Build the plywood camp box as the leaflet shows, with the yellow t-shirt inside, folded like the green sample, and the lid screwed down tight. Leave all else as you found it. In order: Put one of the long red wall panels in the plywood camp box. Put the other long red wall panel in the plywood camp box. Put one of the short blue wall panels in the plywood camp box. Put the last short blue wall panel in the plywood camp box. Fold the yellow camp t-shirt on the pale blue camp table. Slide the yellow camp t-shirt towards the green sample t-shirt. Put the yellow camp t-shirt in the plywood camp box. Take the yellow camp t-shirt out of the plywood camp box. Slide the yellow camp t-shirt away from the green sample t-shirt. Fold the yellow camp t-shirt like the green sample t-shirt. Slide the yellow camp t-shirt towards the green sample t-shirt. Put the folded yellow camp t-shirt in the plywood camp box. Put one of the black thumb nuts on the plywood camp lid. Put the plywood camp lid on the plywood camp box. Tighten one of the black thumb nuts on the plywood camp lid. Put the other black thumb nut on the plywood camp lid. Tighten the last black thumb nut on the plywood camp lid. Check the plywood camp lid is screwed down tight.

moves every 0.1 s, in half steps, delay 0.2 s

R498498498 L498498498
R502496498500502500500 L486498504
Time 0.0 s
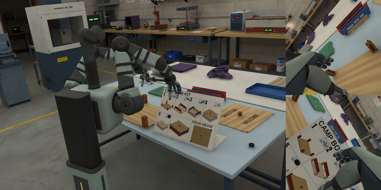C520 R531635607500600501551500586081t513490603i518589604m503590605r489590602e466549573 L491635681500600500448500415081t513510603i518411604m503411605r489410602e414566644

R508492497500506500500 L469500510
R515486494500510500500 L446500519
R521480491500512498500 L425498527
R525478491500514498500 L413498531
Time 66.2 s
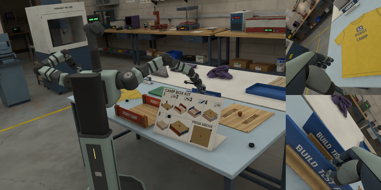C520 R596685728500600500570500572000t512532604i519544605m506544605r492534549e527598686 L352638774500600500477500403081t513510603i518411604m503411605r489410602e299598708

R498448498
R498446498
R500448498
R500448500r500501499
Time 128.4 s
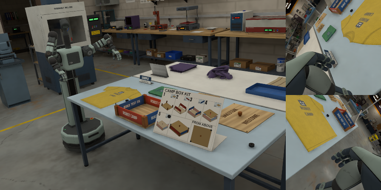C520 R300654823500600500577500436061t513504604i518576605m504579605r490575602e276558884 L412643939500600501430500571066t513500605i518422606m503421605r490421602e388594999

R543526493500506500500t500509500i500496500m500501500 L480536448498502498500t500498500i500502500m500502500r500501500
R545528491500506500500t500501500i500499500m500498500 L481536446t500493500m500503500r500502500
R545528491500506500500t500504500i500497500 L481538446500502500500t500485499i500508500m500504500
R545528491500506498500t500497500i500499500m500497500 L481538446500502500500t499500500i500501500m500502500
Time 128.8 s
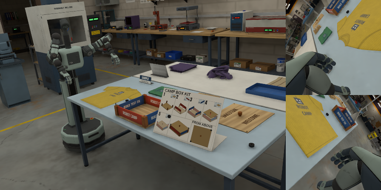C520 R310660821500600500575500433053t513509604i518573605m504575605r490572602e283563882 L409651928500600501431500572056t513494605i518425606m503426605r490426602e390588999

R545528491500506498500t500497500 L481538446t500505500i500500499m500501500
R543528491500506500500 L482536448498502500500i500498500
R543526493 L480536448498504500500
R545526493498504500500 L482536448t500501500
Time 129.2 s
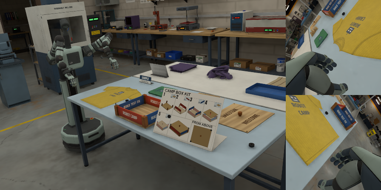C520 R321667819500600500572500430049t513509605i518571605m504571605r490572602e290569880 L405660915500600501432499573047t512489605i518429605m503429605r490428602e392585996

R545528491498506500500 L481536446
R545528491500506498500 L481538446500502500500e504520429
R543528491500506498500 L482538448
R541532493500506500500 L482538448500502498500
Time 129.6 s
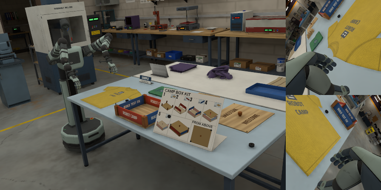C520 R331673816500600500569500428051t513508605i518571605m504571605r490572602e296575879 L402668904500600500433500574051t513493605i518428606m503429605r490428602e393585981

R537536493500506500500e512538480 L482540450500502498500
R528542495e507540475 L485546458
R518548496 L488554467498502500500
R508552499 L492562481
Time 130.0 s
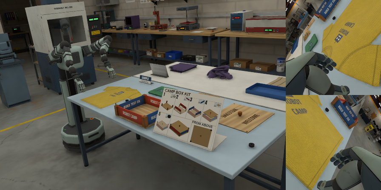C520 R341680814500600500566500425051t513508605i518571605m504571605r490572602e300583877 L398677892500600501434500575051t513493605i518429606m503429605r490428602e392590967

R502552502 L495564495
R498544502 L498554500
R498532502 L498540502
R498518502 L498522502
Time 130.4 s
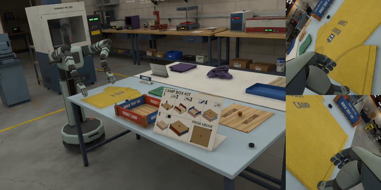C520 R343692814500600500565500424051t513508605i518571605m504571605r490572602e302592873 L397691887500600500435500576051t513493605i518429606m503429605r490428602e392598959

R496506502
hold
hold
hold
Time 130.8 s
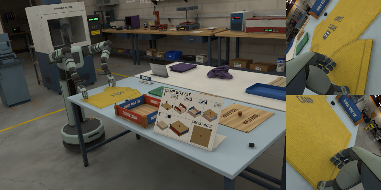C520 R343697814500600500565500424051t513508605i518571605m504571605r490572602e303595872 L397696887500600500435500576051t513493605i518429606m503429605r490428602e393602957

hold
hold
hold
R500496500
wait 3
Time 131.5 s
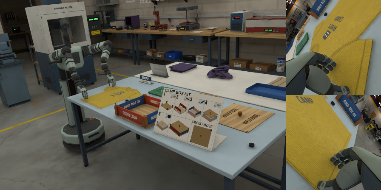C520 R344696814500600500565500424051t513508605i518571605m504571605r490572602e303595871 L397696887500600500435500576051t513493605i518429606m503429605r490428602e393602957

R498504502 L498504500
R498510502 L498510500
R498508500
L498502502
hold
